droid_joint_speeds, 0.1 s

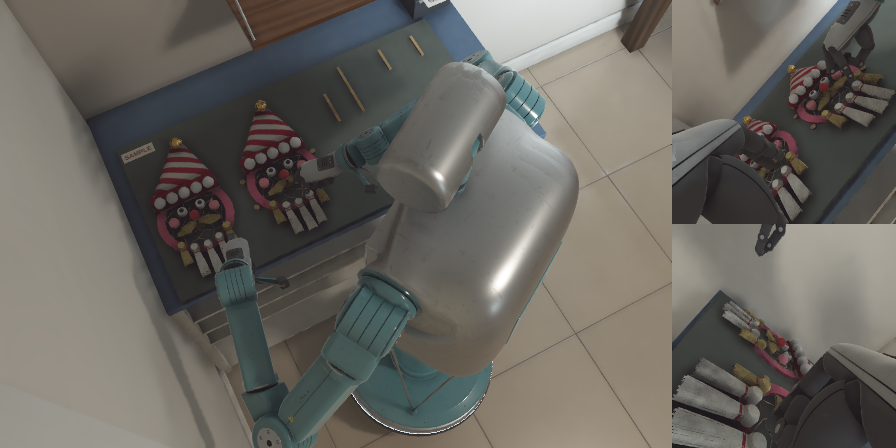R joints 32 41 -73 111 -3 -36 51, 407 -57 59, 25 21 -95, 73 61 33, 0, tips 21 44 80, 18 46 124, 6 43 74. L joints 10 45 -17 131 48 -75 2, 378 209 163, 0 0 -100, -77 64 0, 96, tips 15 12 123, 21 -106 124, 4 -106 125. Torso joints 367. Base. Camera -78 497 1553, 23 -32 -92, -84 -55 -2

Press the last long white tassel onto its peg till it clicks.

[-0.14, 0.01, 0.04, -0.14, -0.14, 0.18, 0.04, 1.00, 0.000, 0.000, 0.000, 0.000, 0.000, 0.000, 0.000, 0.000, 0.000, 0.01, -0.01, -0.01, 0.01, -0.01, -0.01, 0.01, 0.00, 0.000, 0.000, 0.000, 0.000, 0.000, 0.000, 0.000, 0.000, 0.000, 0.000, 0.000, 0.000, 0.00]
